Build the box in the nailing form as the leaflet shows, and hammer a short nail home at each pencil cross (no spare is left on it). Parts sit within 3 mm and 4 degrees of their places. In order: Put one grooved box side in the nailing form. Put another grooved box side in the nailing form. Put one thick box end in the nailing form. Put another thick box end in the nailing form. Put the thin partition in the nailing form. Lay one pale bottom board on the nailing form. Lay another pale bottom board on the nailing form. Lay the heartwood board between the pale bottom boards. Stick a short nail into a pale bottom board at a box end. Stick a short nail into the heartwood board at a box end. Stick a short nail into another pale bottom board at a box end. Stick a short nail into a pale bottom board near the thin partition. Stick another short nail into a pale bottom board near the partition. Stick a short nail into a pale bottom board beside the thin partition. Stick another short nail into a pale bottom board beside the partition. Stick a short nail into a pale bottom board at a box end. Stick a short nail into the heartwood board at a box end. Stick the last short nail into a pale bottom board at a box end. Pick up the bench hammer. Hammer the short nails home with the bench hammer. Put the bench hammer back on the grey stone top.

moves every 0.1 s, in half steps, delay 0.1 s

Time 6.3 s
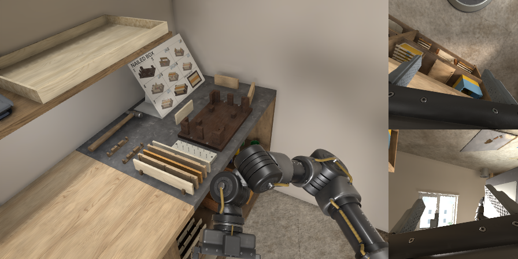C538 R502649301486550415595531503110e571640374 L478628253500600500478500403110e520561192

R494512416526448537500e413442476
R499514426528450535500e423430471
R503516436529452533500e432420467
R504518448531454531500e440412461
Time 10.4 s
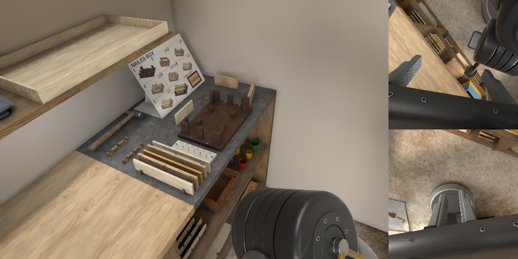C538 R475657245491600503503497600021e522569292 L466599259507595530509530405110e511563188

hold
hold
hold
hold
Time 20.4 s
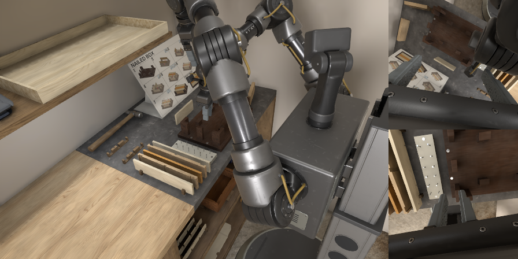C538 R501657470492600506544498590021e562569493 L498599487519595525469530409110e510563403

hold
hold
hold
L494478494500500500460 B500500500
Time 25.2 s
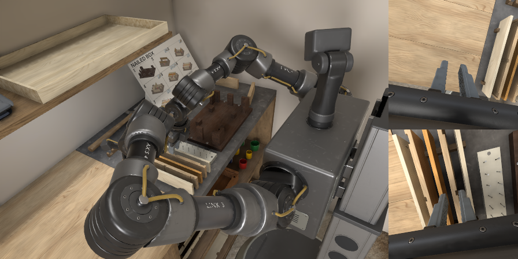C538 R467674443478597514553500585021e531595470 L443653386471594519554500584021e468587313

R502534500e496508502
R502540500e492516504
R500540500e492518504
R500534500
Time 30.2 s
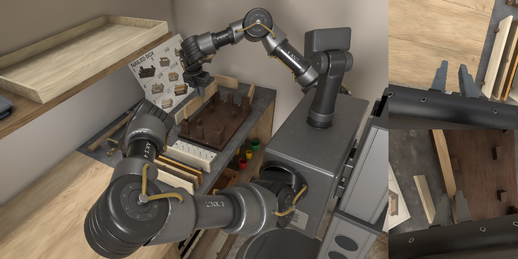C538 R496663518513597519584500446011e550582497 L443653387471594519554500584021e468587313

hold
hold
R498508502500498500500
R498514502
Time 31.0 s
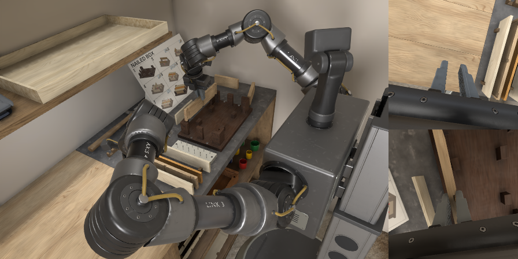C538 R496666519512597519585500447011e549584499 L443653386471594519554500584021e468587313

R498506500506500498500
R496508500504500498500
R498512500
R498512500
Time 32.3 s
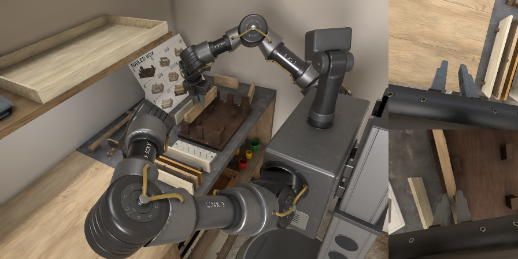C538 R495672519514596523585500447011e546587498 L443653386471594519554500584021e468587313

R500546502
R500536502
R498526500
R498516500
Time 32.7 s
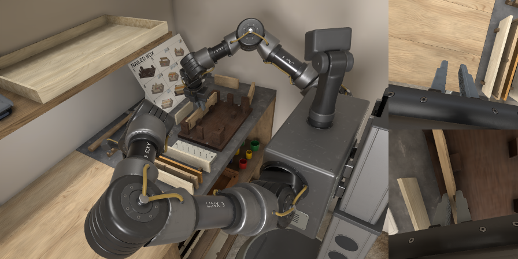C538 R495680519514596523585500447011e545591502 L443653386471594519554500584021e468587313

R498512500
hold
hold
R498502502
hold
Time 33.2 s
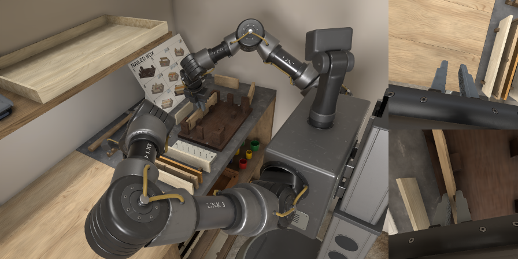C538 R495681519514596523584500446011e545592502 L443653386471594519554500584021e468587313

hold
hold
R500500500
hold
hold
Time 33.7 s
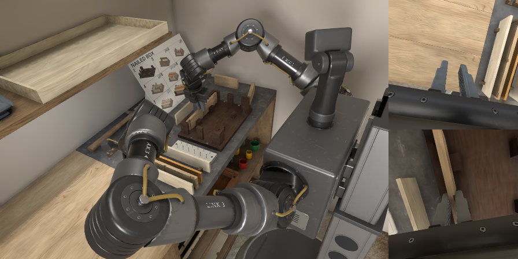C538 R495681519515596523585500447011e545592502 L443653386471594519554500584021e468587313

hold
R500500500500500500510
R500500500500500500508
hold
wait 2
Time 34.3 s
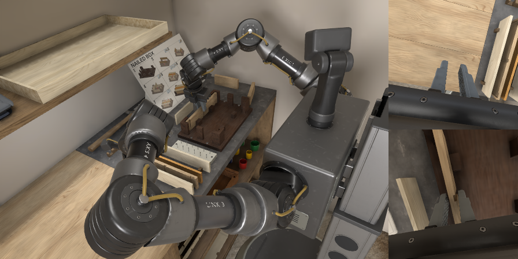C538 R495681519515596523585500447020e545592502 L443653386471594519554500584021e468587313

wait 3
R500494500 L507506520
R500484502500500502500 L516514541500500502500
R500462502 L527522571500500504500
R502444506 L534530589502500506500
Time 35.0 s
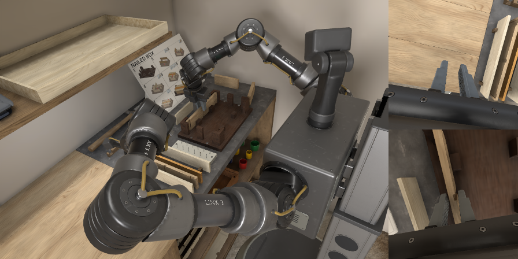C538 R495680519515596523585500447019e545591502 L444654388471594519554500584021e467586316

R505436516498500506500 L536534600502500506500e487466611
R507440530497498512500 L538538600504500504500e491470619
R510458538495498514500 L538536600504500504500
R510474538495498514500 L539538602504500504500
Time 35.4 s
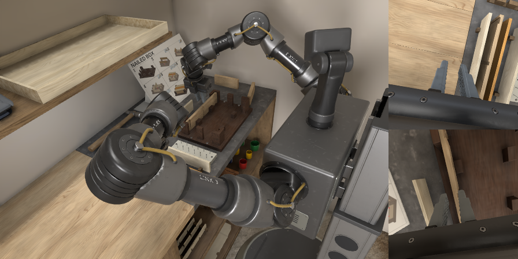C538 R496669522510597522585503447019e550585502 L450660407467593519553501585021e464580336

R507490522 L536542600504500504500
R502496508 L534544593504500504500
R500498500 L525540561
L513534531
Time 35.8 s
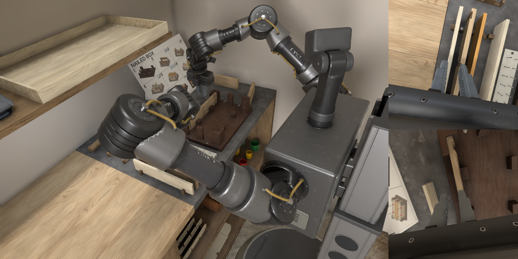C538 R497665527504598520585507448019e556583507 L457667425465591521553501585021e463579360

L504522510502500500500
hold
hold
hold
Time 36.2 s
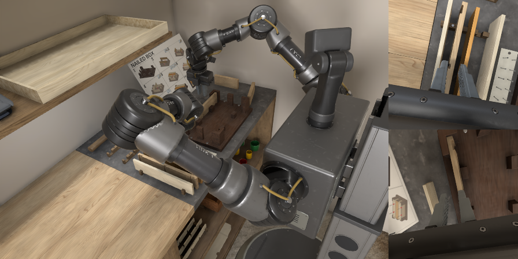C538 R497665527504598520585507448019e556583507 L459673431464591522553500585021e462581367

L487492483e501494474
L477488467
L474498463
L483514475
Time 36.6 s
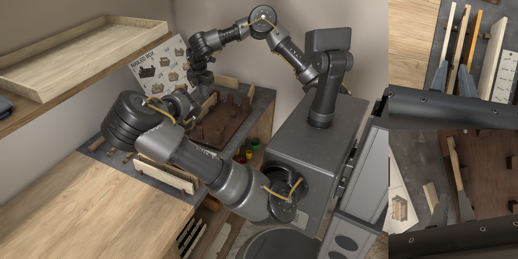C538 R497665527504598520585507447019e556583507 L457672429464591522553500585021e462580363

L492516490500500502500
R500502502
hold
L502500498
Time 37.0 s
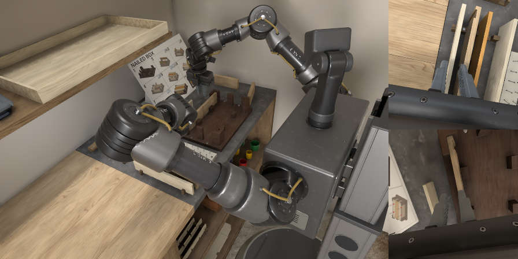C538 R497665527504598520585507447019e556583507 L455674425464591523553500585021e460582360

hold
L504502504
L511504512
L519510521500500498500
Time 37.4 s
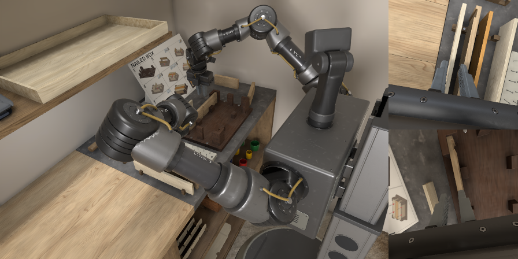C538 R497665526504598520585507448019e556583507 L455674425464590522553500585021e460582360

L525516529
L523528527
L513540517
L504546506
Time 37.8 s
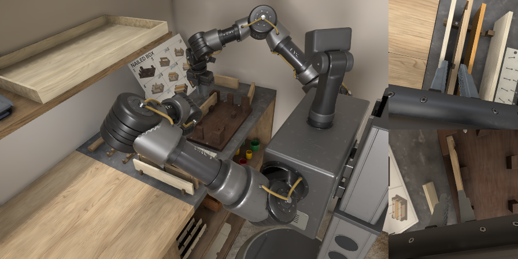C538 R497665527504598520585507447019e556583507 L459677430464591522553500585021e461583368

L500540500
L500524498
L502510498e500502504
Le502496500
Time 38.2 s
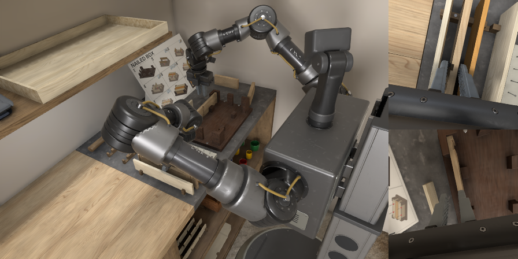C538 R497665527504598520585507448019e556583507 L460685431465591522553500585021e458588372

hold
L500500500
L500500500500500500479
L500500500
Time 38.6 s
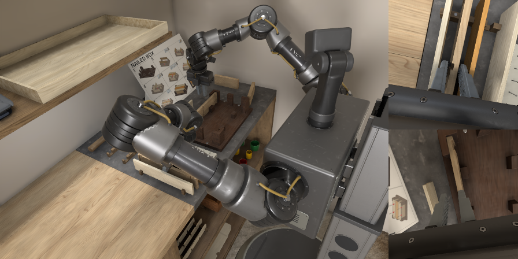C538 R497665527504598520585507447019e556583507 L460685431464591522553500585021e458587373

hold
L500500500
hold
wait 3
R507492514492502504500 L500486500
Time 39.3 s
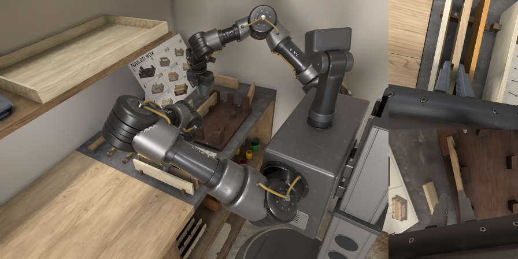C538 R497665527504598520585507447019e556583507 L460685431464591522553500585012e458587373

R515484525486502509500 L500470500
R522476535483504513500 L500448502
R519478533482504511500 L502434500
R511484522488502507500 L504424504500502500500e529456467
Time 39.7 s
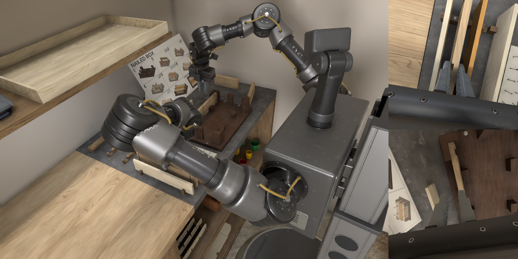C538 R499663531500599513584507446019e562583512 L460680431465591522553500585012e460584370

R504494508 L507428512500504498500e531458475
L524446545500512496500e529470511
L542466580500520494500e524484547
L555480604500526494500e525494571
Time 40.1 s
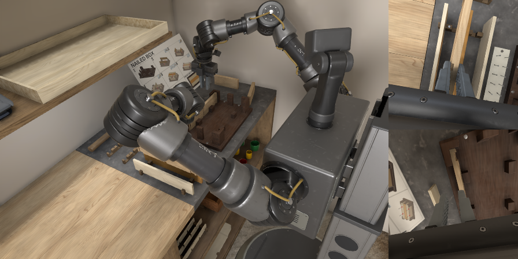C538 R501661533497600508583507445019e565583515 L461667434466591524556499583012e465577366

L559482610500528494500e527498575
L559482604498528494500e529500575
L559480602498528494500e531500575
L559480604498528496500e535502577
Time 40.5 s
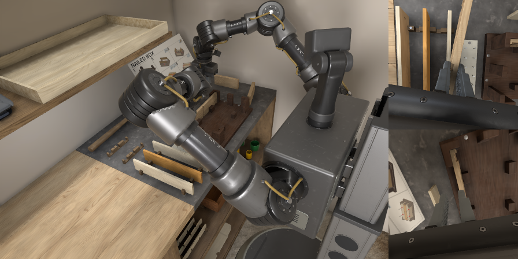C538 R501661533497600507583507445019e565583515 L472663454475593527570498572012e470576381

L559482606498526496500e541504576
L559484606498526496500e545508578
L557486604498526496500e549510578
L559488604498528496500e556514580
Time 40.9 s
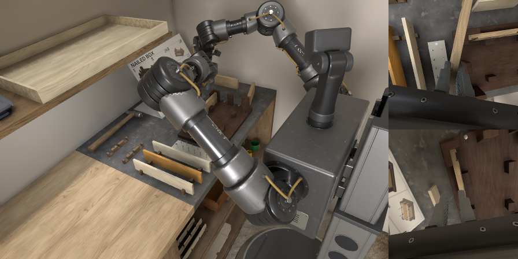C538 R501661533497600507583507445019e565583515 L483660474483594529581497558012e478577396

L556490600496528496500
L548492584496524498500
L535494563498518498500
L519496533500510500500
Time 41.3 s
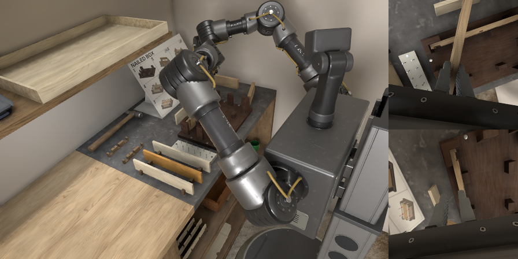C538 R501661533497600508583507445019e565583515 L494658493491595528590496543012e490580411

hold
hold
hold
hold
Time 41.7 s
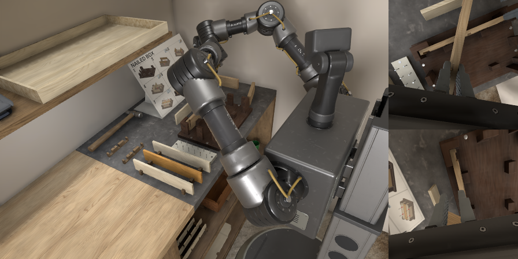C538 R501661533497600508583507445019e565583515 L496658497492595529592496539012e493581415

L498482500508500498500
L498466500514500497500
L498468498
hold
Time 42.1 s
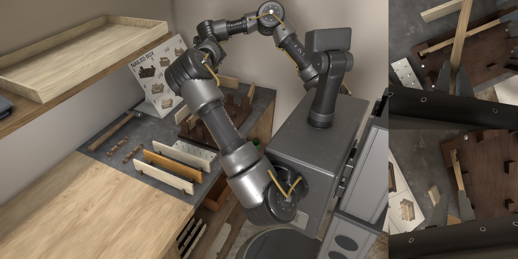C538 R501661534497600507583507445019e565583515 L496655498493594533592494538012e491580412

hold
hold
hold
B500500495
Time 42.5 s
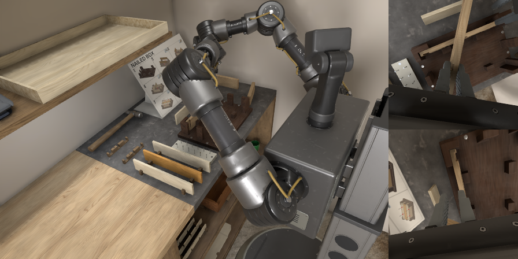C538 R501661533497600507583507445019e565583515 L496653497493594534592493538012e490579411

B500500481
R502500502 L502498502 B500500465
B500500456
B500500460
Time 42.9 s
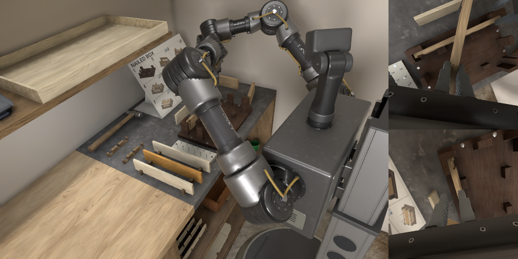C538 R507661537498600508580507441019e571583516 L500653501495594535594492534012e491579416

B500500476
hold
R494498494
hold
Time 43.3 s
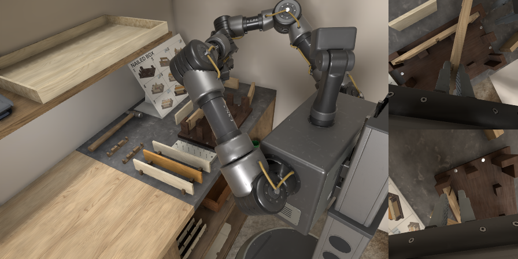C538 R519661543498600508575507435019e581583517 L510653508497594535596493526012e493579423

hold
L502500500
hold
hold
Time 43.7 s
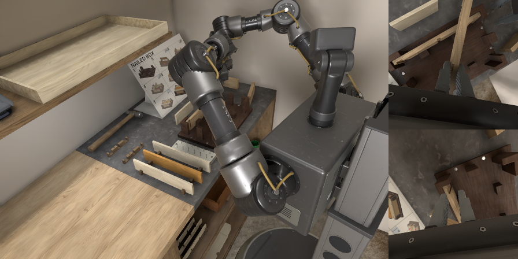C538 R519661543498600508576507435019e580583517 L509653508497594535596493527012e493579423

hold
hold
L502502492500508500500
L503504482500516502500
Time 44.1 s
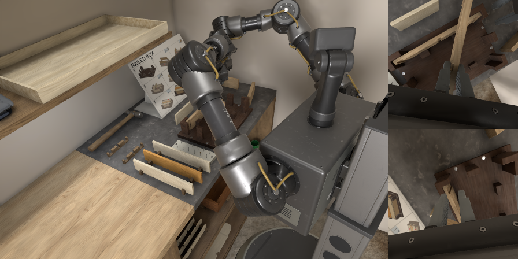C538 R518661543498600508576507435019e580583517 L509653508497594535596493527012e493579423

L505506468500526502500
L508506462500532504500
L514508463502536502500
L521508467502538502500
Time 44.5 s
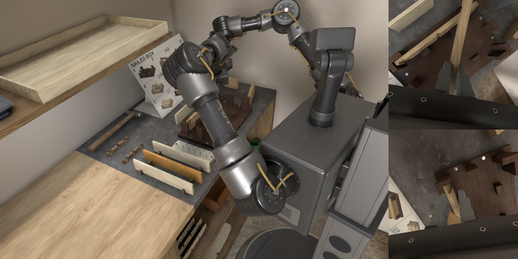C538 R518661543498600508576507435019e580583517 L510654503501594535599494512012e489578419

L525508475502538502500
L529506481500538504500
L534506489502538502500
L538506492502538502500
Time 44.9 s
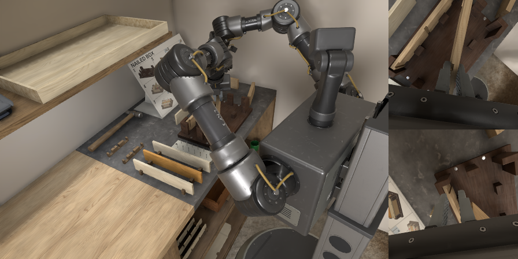C538 R518661543498600508576507435019e580583517 L515656498508593535599496486012e485578415

L538510498504538502500
L538510502504538502500
L538516506504536502500
L536520508504534502500
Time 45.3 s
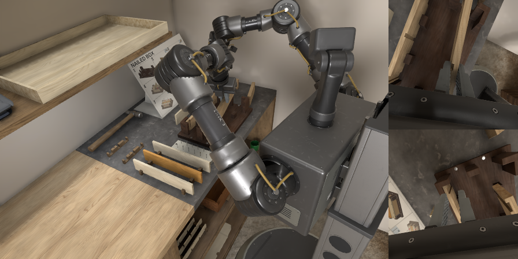C538 R518661543498600508576507435019e580583517 L522658497516593534592499462012e484579417

L524526505502524500500
L510524502
L500516500e500504504
hold
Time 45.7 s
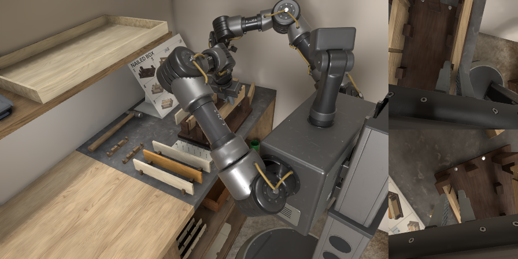C538 R518661543498600508576507435019e580583517 L527662498521592532585499447012e485582420

L500500498
hold
hold
L498508500502500502500
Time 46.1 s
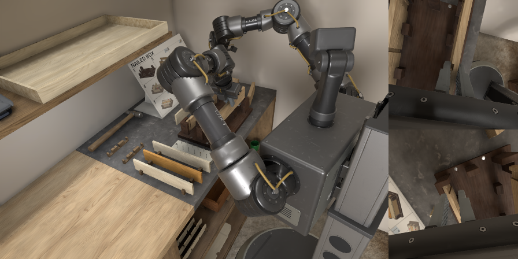C538 R519661543498600508576507435019e580583517 L527663498521592532585499447012e485581420

L498516500
L502516504
L504508506
L504504506502500498500
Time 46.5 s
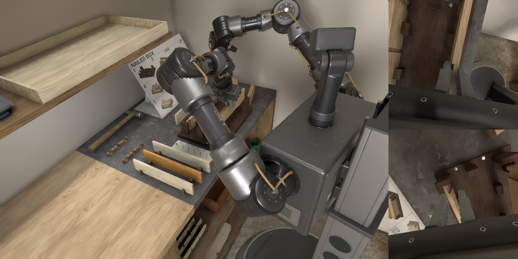C538 R518661543498600508576507435019e580583517 L527666498520592533585501447012e485582420

L502504500504500498500
L502506498506500498500
L502508496504500498500
L502510498502500498500
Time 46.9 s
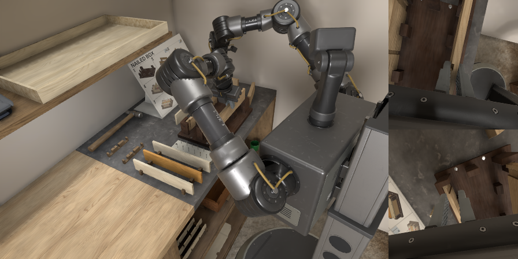C538 R518661543498600508576507435019e580583517 L527667499521591535585501447012e484583421

L502510498
L500506498
L500502498
hold
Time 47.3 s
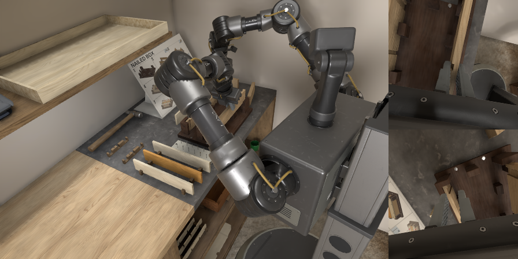C538 R518661543498600508576507435019e580583517 L527668499522591536585500447012e483585421

hold
L502508500
L502518500
L502532498
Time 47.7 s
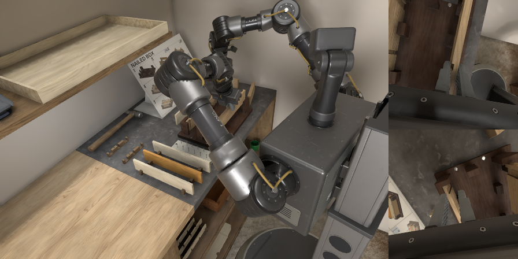C538 R518661543498600508576507435019e580583517 L527669499522591536585501447012e482585421

L502540498
L502546498
L502544498
L502536498
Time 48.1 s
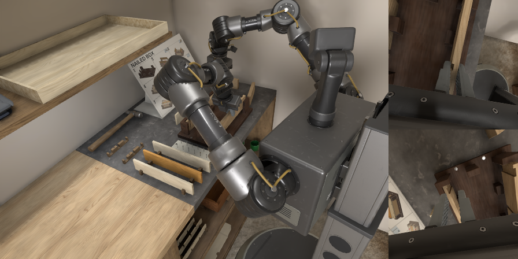C538 R518661543498600508576507435019e580583517 L527677499522591536585501447012e481589424

L502526498
L502516498
L502510498
hold
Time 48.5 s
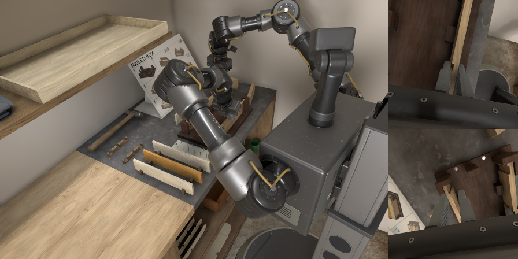C538 R518661543498600508576507435019e580583517 L527682499522591536585501447012e480592426

L502504498
hold
hold
L502502498500500500510
L502500498500500500508
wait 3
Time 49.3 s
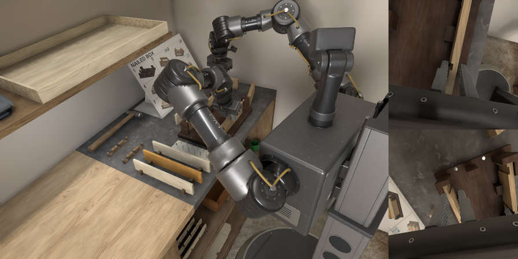C538 R518661543498600508576507435019e580583517 L528682498522591536585501447020e480592426

hold
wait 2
R505502514504490498512 L500486500
R511506532510478496500e502504506 L500472500
R522510553516462493500e511508514 L498450502498500498500
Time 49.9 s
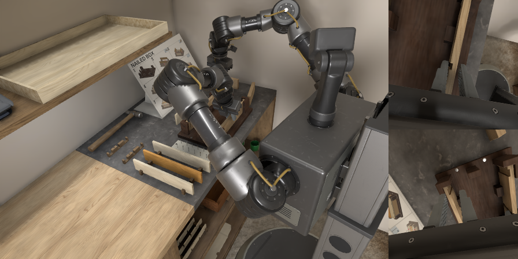C538 R519661545498600509578507438030e580583517 L528680498522591536585501447020e480592425

R531512569520452493500e519514523 L498440502
R542514580522446491500e531512527 L498442502
R552516584522446489500e542514534 L500456500
R562516587521444487500e554514538 L502474500
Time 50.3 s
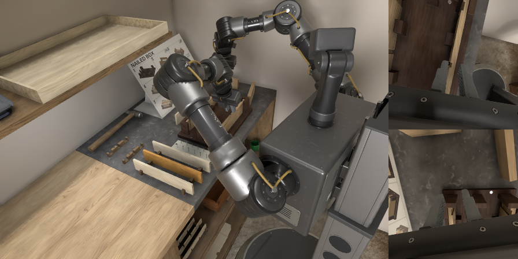C538 R525664558499598521594509467031e583585521 L527670499523591535585499447020e481587422

R568518587519444487500e560518541
R562518585515442487500e560526541
R548516580511442487500e550534540
R525514573509442488500e529536533
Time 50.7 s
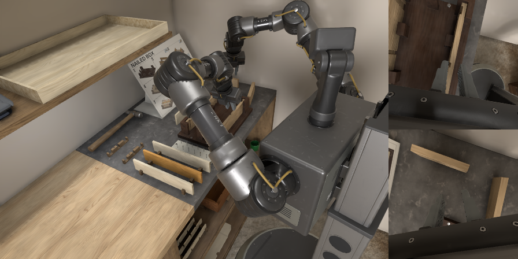C538 R537667575497595531600502505031e594588528 L528668499523591535585499447020e482585421

R503514566507442488500e509536526
R481512559506442490500e489538521
R464512556504440490500e473546517
R454510552504440490500e456542508
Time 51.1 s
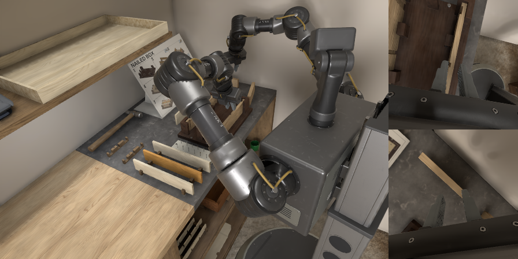C538 R537670587491594533590494542031e597596534 L528668499523591535585499447020e482585421

R446510550504440492500e442542501
R440510549506440492500e428548493
R442512545506442494500e413558488
R455518532504458496500e431550487
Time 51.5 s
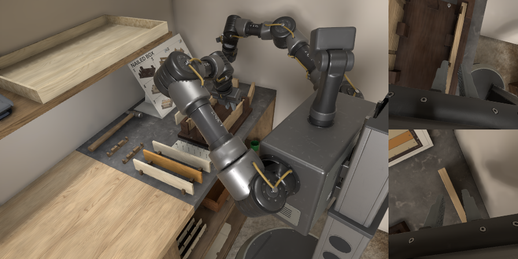C538 R527672597484594530566488574031e586604534 L528668499523591535585499447020e482585421

R475522519502476498500
R490516508502490500500
hold
R500500500
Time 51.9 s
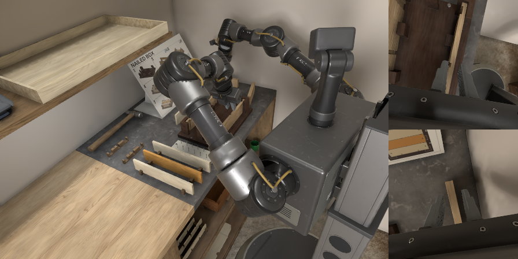C538 R522675600481594528553486583031e576612533 L528668499523591535585499447020e482585421

hold
hold
hold
R500508500
R500516500
